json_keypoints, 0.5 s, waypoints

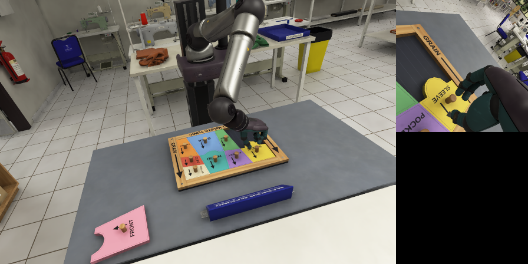R 550 58 915, 2 11 -99, -35 93 10, 24, tips 15 29 124, 23 68 125, 6 67 125, -10 41 61, -22 40 55. Base. Camera 1116 -211 1431, -80 11 -59, 22 97 -12
{"arm": {"points": [548.2, 44.9, 1034.0, 558.2, 37.8, 912.7, 542.7, 78.6, 916.9], "thumb": [15.4, 28.7, 124.0], "index": [23.4, 67.7, 124.9], "middle": [6.4, 67.4, 124.9], "ring": [-9.7, 40.8, 61.4], "little": [-22.0, 40.0, 54.8]}, "base": [0.0, 0.0, 0.000]}

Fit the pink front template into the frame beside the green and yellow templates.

{"arm": {"points": [562.3, -86.5, 1048.3, 590.8, -85.1, 929.8, 597.9, -44.0, 939.8], "thumb": [14.8, 28.2, 124.0], "index": [23.8, 67.3, 124.9], "middle": [5.9, 66.8, 125.0], "ring": [-9.6, 40.5, 65.9], "little": [-20.9, 38.3, 57.8]}, "base": [0.1, 0.1, 0.001]}
